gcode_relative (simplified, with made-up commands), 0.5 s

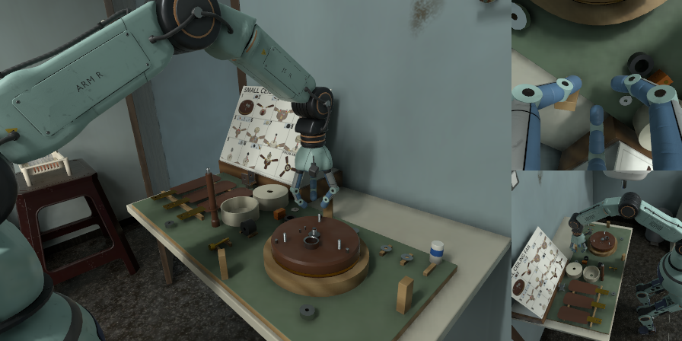R 578 -145 828, -1 0 -100, 1 100 0, 40, tips 0 -29 146, 24 14 147, -24 14 147. Base. Camera -80 -509 1198, 72 60 -35, 62 -78 -8

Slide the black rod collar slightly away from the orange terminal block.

G91 G1 X-21.0 Y17.0 Z1.4 A0.0 B0.0 C-4.8 S40.4
